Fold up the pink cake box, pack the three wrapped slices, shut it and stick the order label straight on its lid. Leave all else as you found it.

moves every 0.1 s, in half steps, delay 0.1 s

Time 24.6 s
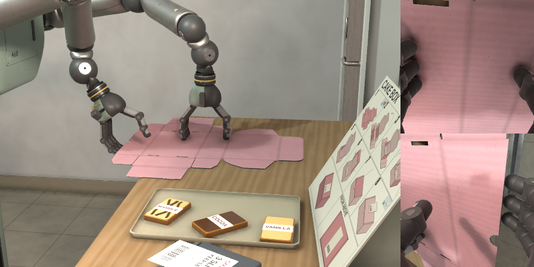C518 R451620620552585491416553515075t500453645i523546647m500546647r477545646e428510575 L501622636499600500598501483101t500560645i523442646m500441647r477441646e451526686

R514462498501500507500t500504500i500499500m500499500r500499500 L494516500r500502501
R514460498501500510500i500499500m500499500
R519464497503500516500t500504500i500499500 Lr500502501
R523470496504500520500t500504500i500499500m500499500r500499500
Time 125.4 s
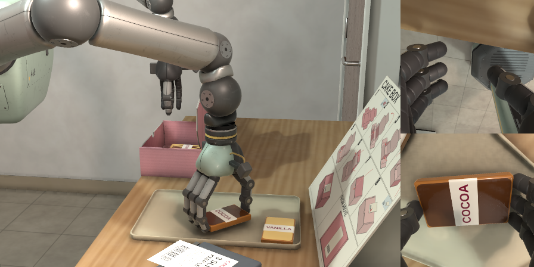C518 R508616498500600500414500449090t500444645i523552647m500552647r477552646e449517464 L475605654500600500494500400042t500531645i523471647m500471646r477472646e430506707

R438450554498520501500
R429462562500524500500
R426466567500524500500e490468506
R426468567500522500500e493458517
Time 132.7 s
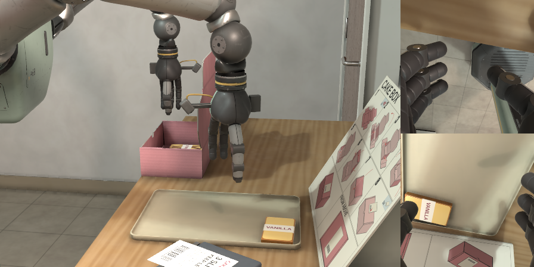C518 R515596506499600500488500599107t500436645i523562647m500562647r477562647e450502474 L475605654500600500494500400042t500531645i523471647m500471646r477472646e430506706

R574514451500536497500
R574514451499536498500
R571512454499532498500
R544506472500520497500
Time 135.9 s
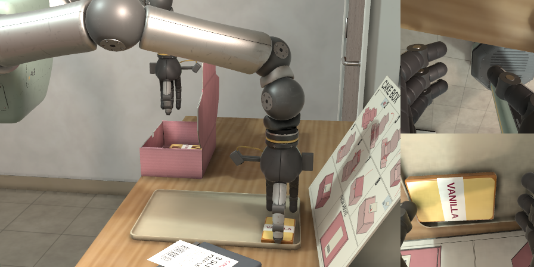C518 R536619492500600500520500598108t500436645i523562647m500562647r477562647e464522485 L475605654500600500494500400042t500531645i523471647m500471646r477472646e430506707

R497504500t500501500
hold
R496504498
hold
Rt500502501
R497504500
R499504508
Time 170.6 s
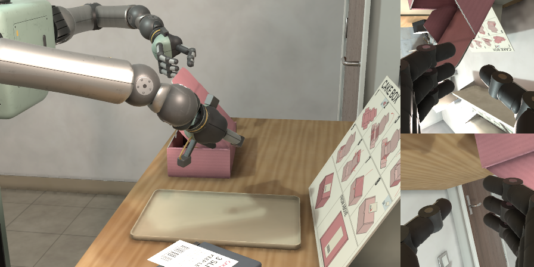C518 R513594538539553575417485554034t500473645i523525647m500525647r477525647e408533475 L485569637542534416590477536026t500523645i523479647m500479647r477479647e403547753

R543500492485474495500t500496500i500504500m500504500r500504500 L477466498516520473500
R545500490485474495500t500499500i500501500m500501500r500501500 L478468493516520473500
R545502490483474496500t500496500i500504500m500504500r500504500 L485478471517520474500t500501500i500499500m500499500r500499500
R545502490483474496500t500499500i500501500m500501500r500501500 L494492444516520476500t500502500i500498500m500498500r500498500
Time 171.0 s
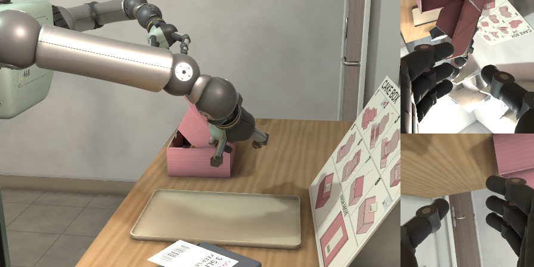C518 R523595536525560576407492537039t500471645i523528647m500528647r477528647e423529487 L481562636536536414588455518029t500524645i523477647m500477647r477477647e403546753

R545504490485472495500t500496500i500504500m500504500r500504500 L502508416515520474500e586446470
R544506496486474496500t500499500i500501500m500501500r500501500 L507520401513518475500e602442456
R540516521489482496500t500496500i500504500m500504500r500504500 L509522397513516478500t500501500i500499500m500499500r500499500
R534532548493490498500t500493500i500506500m500506500r500506500 L509526404511514482500
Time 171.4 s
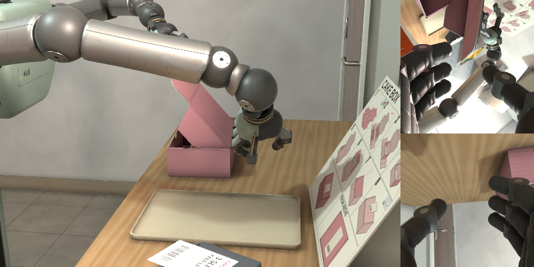C518 R532596534511568572402498517045t500468645i523531647m500531647r477531647e440531505 L481563620531540414579438500033t500526645i523476647m500476647r477476647e420536747

R529546570496494498500t500490500i500509500m500509500r500509500 L511526421505508488500
R527550585499498498500t500488500i500511500m500511500r500511500 L517528435
R516540597 L521530445500500500500
R506528604 L518528450e553494451
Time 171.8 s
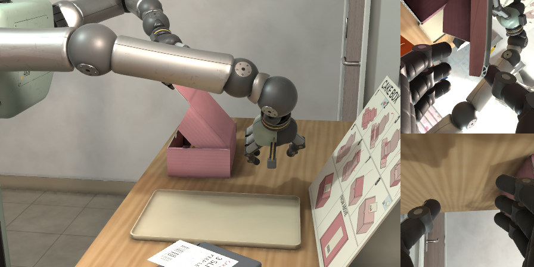C518 R540606548508571570401499511061t500460645i523539647m500539647r477539647e449540519 L485570602528542414573432491034t500526645i523475647m500475647r477475647e439530735

R500520606 L509516468
R498518605
R497516609
R496516605
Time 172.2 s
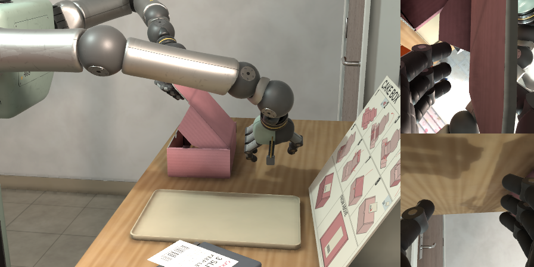C518 R541611571508571570401499512071t500455645i523544647m500544647r477544647e451541526 L488574594528542414573432491034t500526645i523475647m500475647r477475647e446529728

R487512583
R480508560
R475502548
R474502544
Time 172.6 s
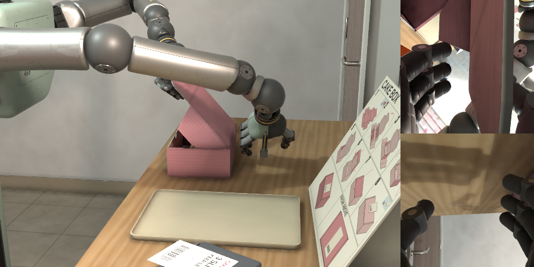C518 R540614590508571570401499512071t500455645i523544647m500544647r477544647e452541531 L488574595528542414573432491034t500526645i523475647m500475647r477475647e446529729

R483500526
hold
hold
hold
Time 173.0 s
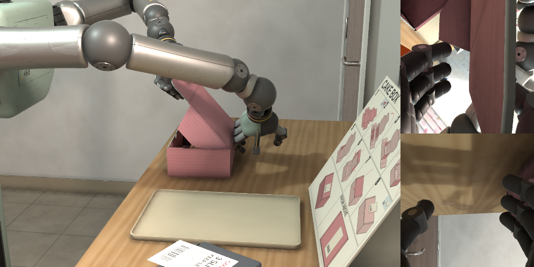C518 R537615596508571570401500512071t500455645i523544647m500544647r477544647e452539530 L488574595528542414573432491034t500526645i523475647m500475647r477475647e446529729

hold
hold
R497498497 L497498497
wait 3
Lt500498500i500502500m500502500r500502500
Lt500495500i500506500m500505500r500505500
Lm500505500r500505500
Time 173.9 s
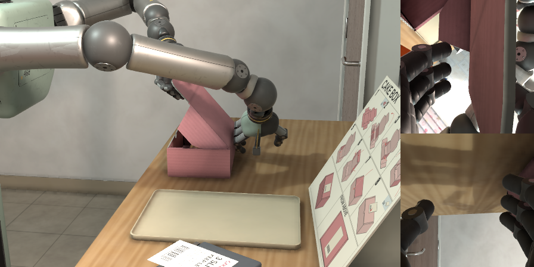C518 R537615595508571570401500512071t500455645i523544647m500544647r477544647e452539530 L488574595528542414573432491033t500526645i523475647m500475647r477475647e446529728

Lt500495500i500506500m500505500r500505500
Lt500495500i500506500m500506500r500505500
Lt500495500i500506500m500505500r500505500
Lt500495500i500506500m500506500r500505500
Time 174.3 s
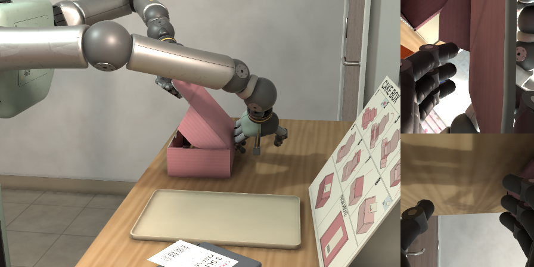C518 R537615595508571570401500512071t500455645i523544647m500544647r477544647e452539530 L488574595528542414573432491021t500521645i523482647m500482647r477481647e446529728

Lt500495500i500506500m500506500r500505500
Lt500495500i500506500m500506500r500505500
Lt500501500i500506500m500506500r500505500
Li500506500m500506500r500505500
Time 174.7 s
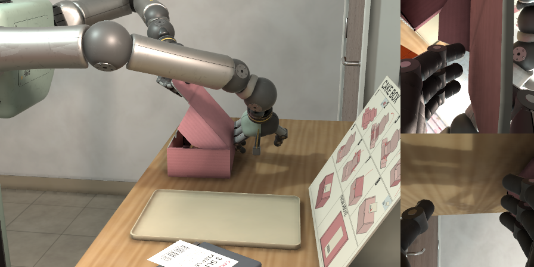C518 R537615595508571570401500512071t500455645i523544647m500544647r477544647e452539530 L488573595528542414573432491010t500516645i523489647m500488647r477487647e446529728

Lt500502500m500506500r500505500
Lr500506500
Lt500496499i500502499m500502499r500502499
Lt500487495i500506497m500505497r500505497
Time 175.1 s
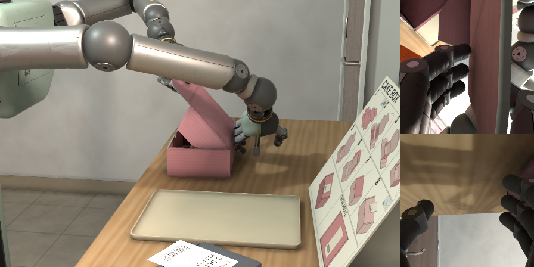C518 R537615595508571570401500512071t500455645i523544647m500544647r477544647e452539530 L488574595528542414573432491005t500517645i523495647m500495647r477493647e446529728

Lt500497500i500501500m500501500r500502500
L496498498500500497500t500495498i500503499m500503499r500502500
L494502500498500483500t500487494i500509496m500508496r500506497
L493506498497500469500t500477488i500514493m500513493r500511494
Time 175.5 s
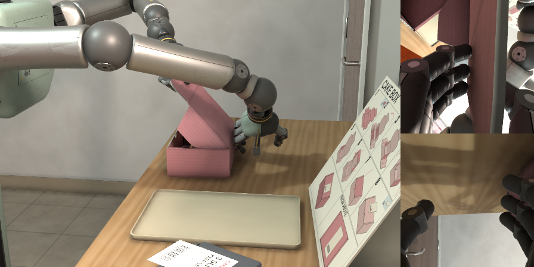C518 R537615595508571570401500512071t500455645i523544647m500544647r477544647e452539530 L488573595529542414573432491000t500514645i523496647m500496646r477496646e446529728

L492508497495500464500t500477488r500510495
L492508497494500463500i500514493m500512494
L493508498494500463500
L496508498494500463500i500515492r500507497e503534500
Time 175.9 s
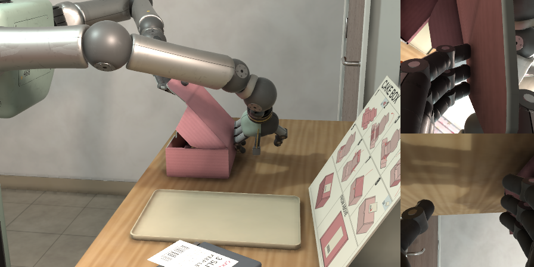C518 R537615595508571570401500512071t500455645i523544647m500544647r477544647e452539530 L487575594538531413554416494000t500513644i523496646m500498645r477499644e445535730

L497508497494500463500i500516492
Ri500501500 L497508497494502463500
L500508497496502461500i500518491r500504498
L502508496496500461500
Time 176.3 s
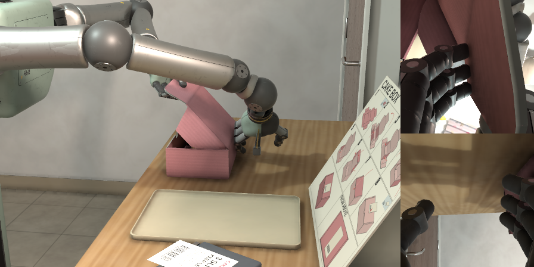C518 R537615595508571570401500512071t500455645i523543647m500544647r477544647e452539530 L487577595544517412530405497000t500513644i523494647m500498645r477501644e445543731

L502508496496500461500
Rm500501499r500501499 L503510497494502460500
Ri500502500 L505510496494500460500
L505512496496500461500
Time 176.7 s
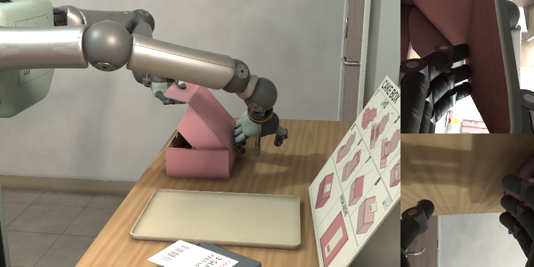C518 R537615595508570570401500512071t500455645i523544647m500544647r477543647e452539530 L487579595547502412503400500000t500513644i523495647m500498645r477500644e447553730

L505512496496500461500e516536476
Rm500502500 L503512497496500461500e516532476
Rr500502500 L503514497496500461500e515534474
L505514496496502461500
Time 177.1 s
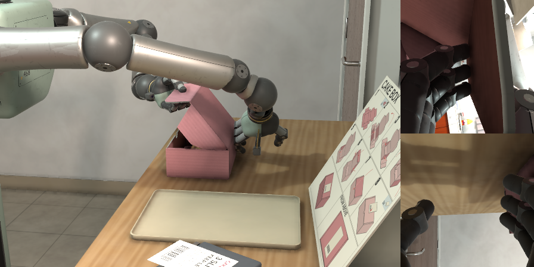C518 R537615595508571570401500512071t500455645i523544647m500544646r477544646e452540530 L488581595546486412476403503000t500513644i523495647m500498645r477500644e449561726

L505514496496502461500
L505514496495500464500t500483492i500514494m500509496r500503499
L506512498496500471500t500494498i500504498m500503499r500501500
L506512498497500481500t500501500i500499500m500499500r500500499
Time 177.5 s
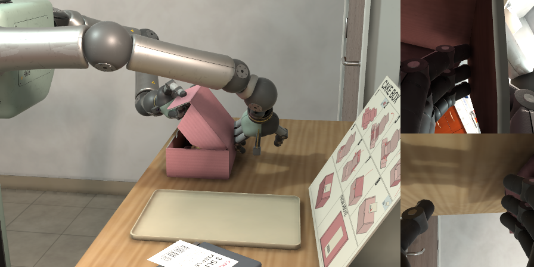C518 R537615595508571570401500512072t500455645i523545647m500544646r477544646e452540530 L489584595540471413450413506000t500513644i523496646m500498645r477499645e451567721

Ri500501499 L509510498
L510510499500500497500t500498499m500500499
L510510499t500496499m500499500r500499500
L510510499t500497498i500497500m500497500r500497501
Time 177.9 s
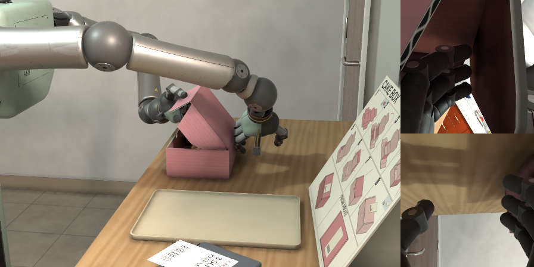C518 R537615595508570570401500512072t500455645i523544646m500544646r477544646e452540530 L491586595537466414443418507004t500519646i523495646m500497645r477500644e452570719

Ri500502500r500501501 L510510499t500500498i500493500m500493501r500493501
L511510501t500496498i500495501m500495501
Ri500503500 L520512499t500497497i500492500m500492500r500490501
Rr500501500 L527514498t500498498i500491500m500490501r500488502
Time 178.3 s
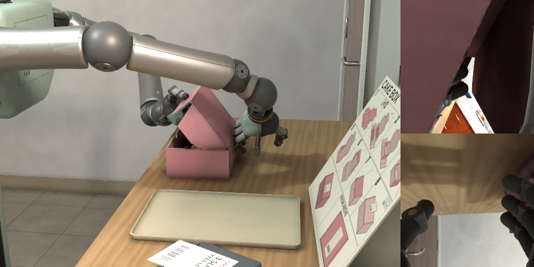C518 R537615595508570570401500512072t500455645i523544646m500544646r477545647e452540531 L493587595537466413443418507014t500524646i523490646m500492646r477494644e452571718

L523514499m500491501
L513514499500502500500t500496498m500494501r500494501
Rm500502501 Lt500494497
Lt500493497r500498500
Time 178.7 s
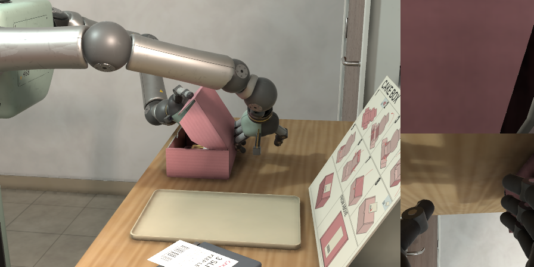C518 R537615595508570571401500512072t500455645i523544647m500544646r477545647e452540531 L496588594538468413443418506028t500529646i523482646m500483647r477483646e453570717

Ri500503500r500501499 Lt500492497m500499500
Lt500491498
Rm500500499r500501499 Lt500490498
Rm500499499 Lt500489498
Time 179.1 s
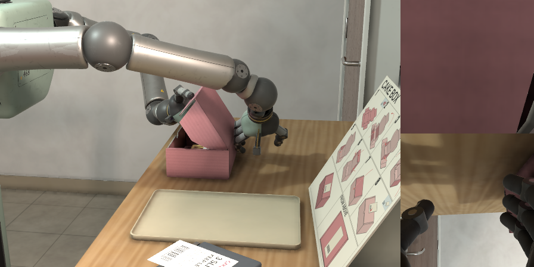C518 R537615595508570570401500512073t500455645i523545647m500546647r477544647e452540531 L497588594537468413443418506030t500529645i523482647m500482647r477482646e453570717

Lt500489498
Lt500489498
L494508502498500504500t500495499i500501500m500501500
L480494504500500518500t500493498i500504499m500504499r500503499e495486515
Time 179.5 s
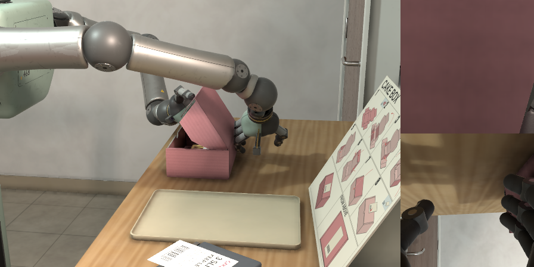C518 R537615595508571570401500512072t500455645i523545647m500544647r477544646e452540531 L497588594537468413443418506027t500526645i523482647m500482647r477482646e453570717

Ri500501499 L467478508502500533500t500492497e487470530
L467470505502500536500t500494498i500501499m500501499r500501499e487466530
L470472502503500534500t500499500i500495500m500495500r500495501
Rr500500501 L477478501505500530500t500504501i500490501m500490501r500491501
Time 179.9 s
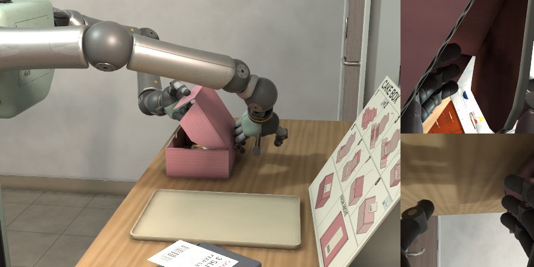C518 R537615596508571570401500512072t500455645i523545646m500545646r477545646e452539530 L492584595543477413460409505020t500523644i523485646m500485646r477484645e450565723

L480480501505502527500t500503501i500493501m500493501r500494501
L481482506504502526500t500506501i500493501m500493501r500493501
Ri500499501r500499500 L475484517504504526500t500503500i500497500m500497500r500497500
L459490544504512520500t500505500i500495500m500495500r500495500
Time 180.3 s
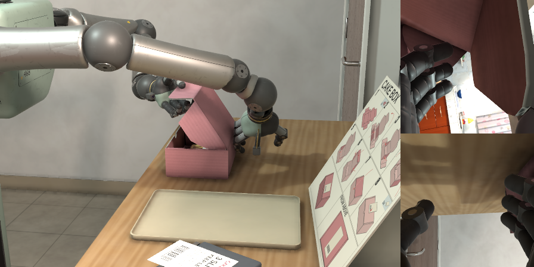C518 R537615595508571570401500512072t500455645i523546646m500545646r477545647e452539530 L488581596546489412481402502032t500526645i523476647m500476647r477476646e447559728

L453492559504514520500t500502500i500498500m500498500r500498500
Ri500499500 L467488545504510526500t500504500i500496500m500495500r500496500
L486482517505506533500t500502500m500498500r500498500
L498478504506502537500t500504500i500496500m500496500r500496500
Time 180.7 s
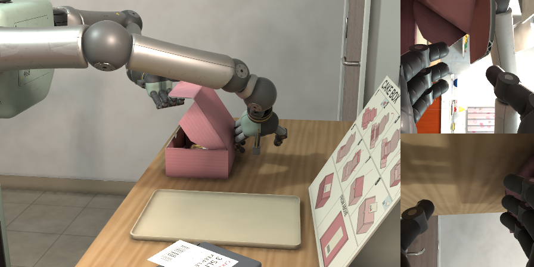C518 R537615596508571570401500512072t500455645i523545647m500545646r477544647e452539530 L480579606540499409498400501040t500530645i523472647m500472647r477472647e434552740

L500478503506500537500t500502500i500498500m500498500r500498500
Re502506506 L498478504507500536500t500503500i500497500m500497500r500497500e488466508
Re504506505 L498476507507500536500e491464505
L500476506506498537500t500503500i500497500m500497500r500497500
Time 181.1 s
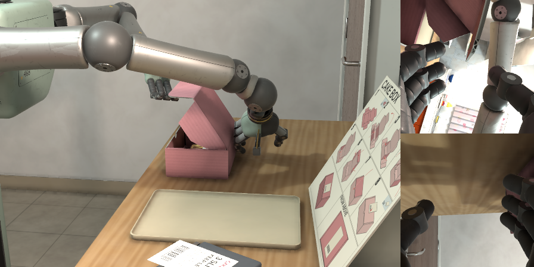C518 R537615595508571570401499512072t500455645i523544647m500545646r477544647e452540530 L480575607538513408526404497046t500533645i523469647m500469647r477469647e430545743

L501478502507496536500
L503478497510494536500t500503500i500497500m500497500r500497500
L505476496510492536500i500498500
L506474495512490535500t500503500i500498500m500498500r500498500
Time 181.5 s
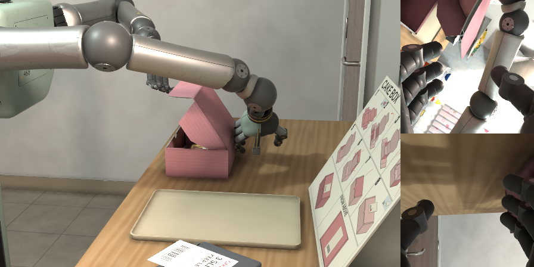C518 R537615596508571570401500512072t500455645i523544647m500545646r477544647e452540530 L480570608534527410551414494051t500535645i523466647m500466647r477466647e429539743

L506476492513490534500i500498500m500498500r500498500
L508478491513490534500
L511484491515492532500e531448465
L512490487516494534500e534442457
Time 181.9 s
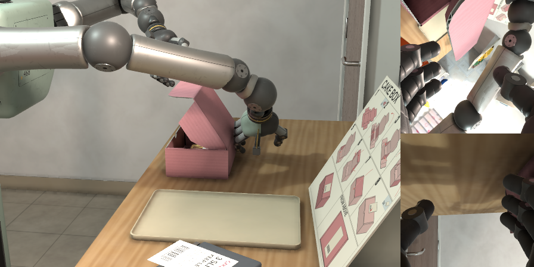C518 R537615595508571570401500512072t500455645i523544647m500545646r477544647e452540530 L482566607531543415572431491056t500537645i523464647m500464647r477464646e434530739

L515496484518494532500e539452453
L517498483519494531500e542460448
L518500481520496533500e542458442
L518502481519496531500e540460439
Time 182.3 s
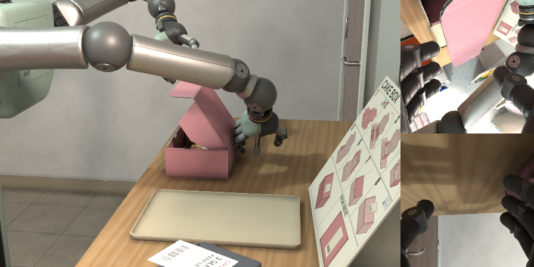C518 R537615595508571570401500512072t500455645i523544647m500545646r477544647e452540530 L486565604521560423587453487056t500538645i523464647m500464647r477464646e441519729

L520502480519496531500e540464436
L517504480518496532500e537468433
L517504480519496534500e536472429
L518504481519496531500
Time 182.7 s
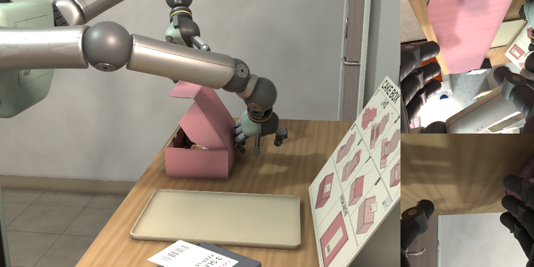C518 R537615595508571570401500512072t500455645i523544647m500545646r477544647e452540530 L490567600506574433596478484056t500538645i523464647m500464647r477464646e449511716

L520502480519496531500
L520504480519496531500
L520504480519496531500
L520504483519496531500
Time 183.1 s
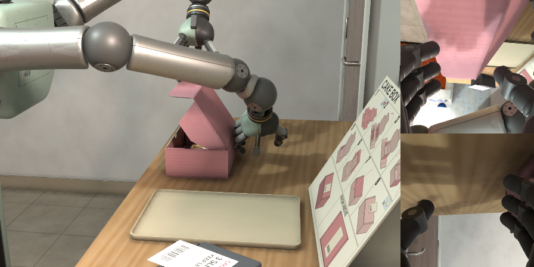C518 R537615595508571570401500512072t500455645i523544647m500545646r477544647e452540530 L495568596488582444599504485056t500538645i523464647m500464647r477464646e456506700

L515504484516498528500
L506502489509498516500
hold
hold
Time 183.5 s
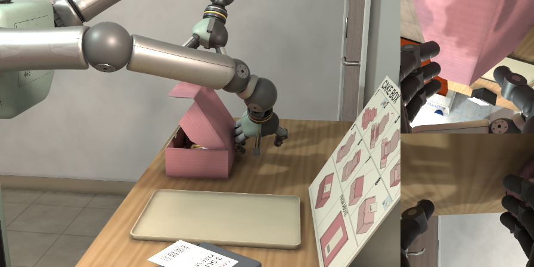C518 R537615595508570570401500512072t500455645i523544647m500545646r477544647e452540530 L498569593472584453596525489056t500538645i523464647m500464647r477464646e460504684

hold
L498498501
hold
L500500500
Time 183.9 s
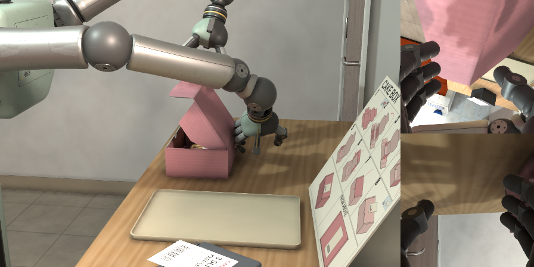C518 R537615595508571570401500512072t500455645i523544647m500545646r477544647e452540530 L498569594473584453596525489056t500538645i523464647m500464647r477464646e460504684

hold
hold
L487516501499504493500
L477534501497508484500
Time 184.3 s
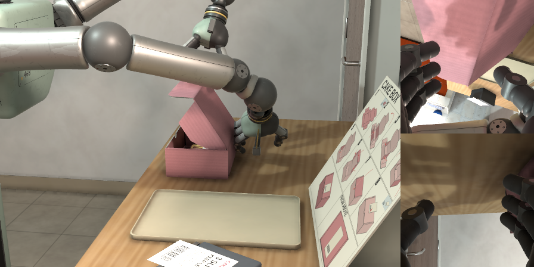C518 R537615595508571570401500512072t500455645i523544647m500545646r477544647e452540530 L498569594473584453596525489056t500538645i523464647m500464647r477464646e460504684

L473538502496506474500
L474534504495502467500
L477530504495500464500
L480528504494500463500e487504540
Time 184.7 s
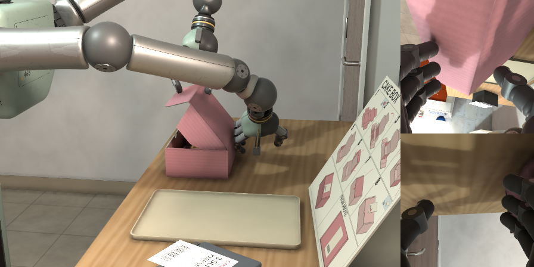C518 R537615595508570570401500512072t500455645i523544647m500545646r477544647e452540530 L494577594486586451599507485057t500538645i523462647m500464647r477464646e459507693

L484528503494500463500
L489532502494500463500
L497536500497500469500i500502500
L509536498497502479500
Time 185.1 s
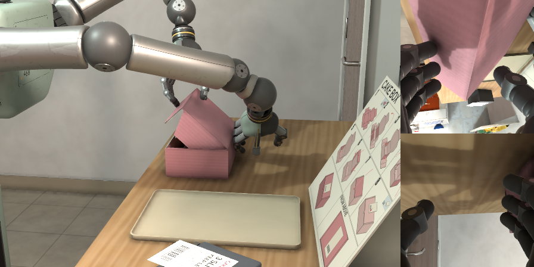C518 R537615595508571570401500512072t500455645i523544647m500545646r477544647e452540530 L491583594510585448597480486057t500538645i523462647m500464647r477464646e457508701

L520534496500500500500i500503500
L527532495501500520500i500504500
L520534496503500524500
L506538498503500519500i500506500
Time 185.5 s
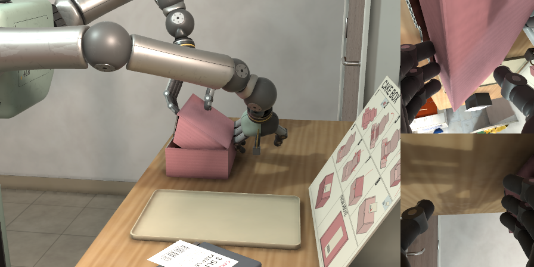C518 R537615595508571570401500512072t500455645i523544647m500544646r477544647e452540530 L495591594511585448597478485057t500538645i523460646m500463647r477464646e459512700

L489538502
L476532503500500500500i500506500
L477522504i500506500
L489510502i500503500m500501500
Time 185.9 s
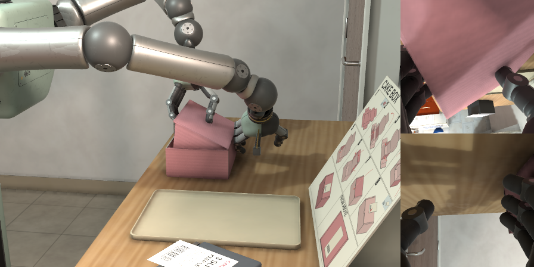C518 R537615595508571570401499512072t500455645i523544647m500544646r477544647e452540530 L493598594505586449598485485061t500541645i523462647m500462647r477463647e461516699

Rr500501500 Lt500491500m500502500r500503500
hold
hold
L494502500501500507500t500494500i500503500m500502500r500502500
L492500499502500511500t500498500i500501500m500501500r500501500
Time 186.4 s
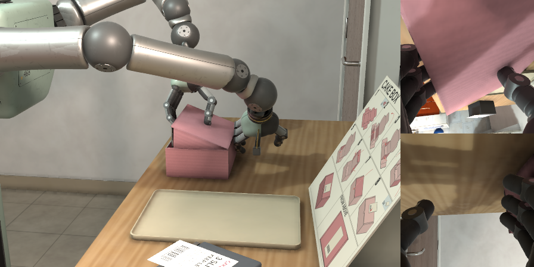C518 R537615595508570570401500512072t500455645i523544647m500544646r477544647e452540530 L492599594506585448598485486063t500542645i523460647m500462647r477464647e461517699

L490500501505500514500t500501500i500499500m500499500r500499500e505496485
L490500501503500516500e505498485
Rm500500501 L492498499503500516500t500499500r500499500e505500485
L490500501503502516500t500499500i500499500m500498500r500498500
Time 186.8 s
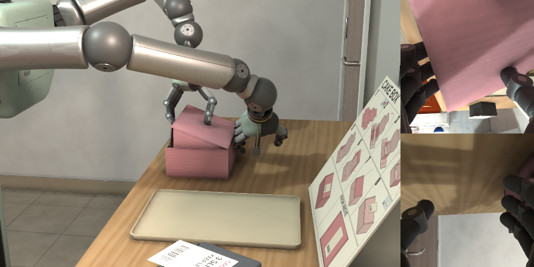C518 R537615595508570570401500512072t500455645i523544647m500544646r477544647e452540530 L492598594500586449599492486067t500546645i523459647m500461647r477463647e462516698

L486502502504502523500t500501500i500497500m500496500r500496500
Rm500500499 L483508502504500529500m500496500r500496500
Rm500500499 L486512499504500526500t500503500i500495500m500494500r500492500
L486516499504500523500t500502501i500495500m500494500r500492500
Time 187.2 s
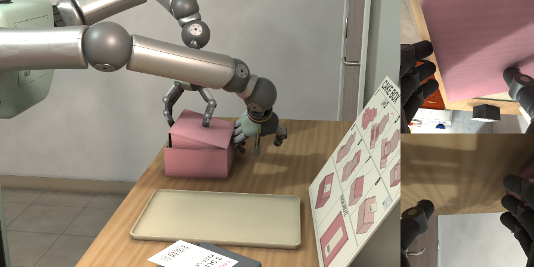C518 R537615595508571570401500512072t500455645i523544647m500544647r477545647e452540530 L490598594488586451599506485073t500549645i523457647m500458647r477460647e463517696

L487518501504500520500r500494500
L490518501503500516500
L492512499i500499499
hold
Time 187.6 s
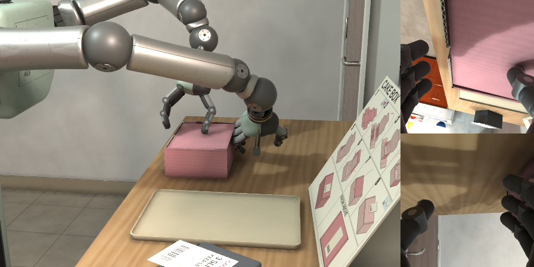C518 R537615595508571570401500512072t500455645i523544647m500544646r477545647e452540530 L488601595478585452597517486083t500553645i523453647m500453647r477453647e464519693

Lt500496501
hold
R499494493 L491508502t500495500
R503470463500504500500 L488484511
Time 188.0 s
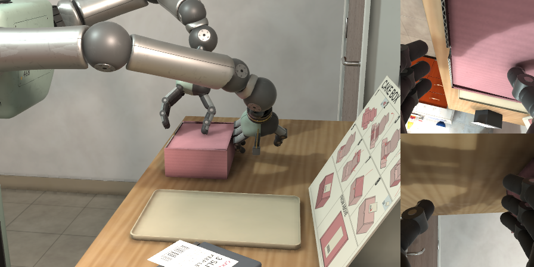C518 R537615595508571570401500512072t500455645i523544647m500544646r477545647e452540530 L488601595478585452598517486083t500553645i523452646m500452647r477453647e464519693

R503444431500506500500 L486456520t500494500
R491430420 L487432522t500497500
R481428421 L486432520t500499500
R476428420 L491456514e490476504
